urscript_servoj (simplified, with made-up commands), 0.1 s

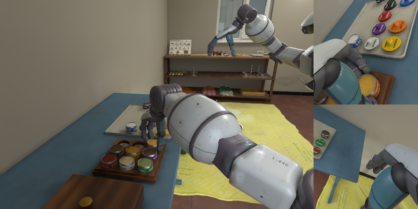R joints 117 76 -43 126 -97 97 -135, 591 -364 1117, 0 0 -100, 100 0 0, 119, tips 21 -14 152, 30 130 154, 6 130 155. L joints 92 67 -51 109 78 -64 5, 741 329 846, 0 0 -100, -84 54 0, 57, tips 21 -19 153, 34 -96 155, 9 -96 155. Torso joints 284. Base. Camera 439 960 1265, 39 -85 -35, -91 -40 -2
right: servoj([2.0438, 1.3287, -0.7502, 2.1986, -1.6917, 1.6996, -2.3540])
right: rq_move(0)
right: set_thumb([0.021, -0.014, 0.152])
right: set_index([0.030, 0.130, 0.154])
right: set_middle([0.006, 0.130, 0.155])
left: servoj([1.6097, 1.1760, -0.8967, 1.9087, 1.3576, -1.1099, 0.0787])
left: rq_move(134)
left: set_thumb([0.021, -0.019, 0.153])
left: set_index([0.034, -0.096, 0.155])
left: set_middle([0.009, -0.096, 0.155])
set_torso([0.284])
set_base([0.000, 0.000, 0.0000])

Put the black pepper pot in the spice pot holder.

left: servoj([1.6160, 1.1755, -0.8933, 1.9094, 1.3617, -1.1185, 0.0796])
left: rq_move(131)
left: set_thumb([0.021, -0.018, 0.153])
left: set_index([0.034, -0.097, 0.155])
left: set_middle([0.009, -0.098, 0.155])
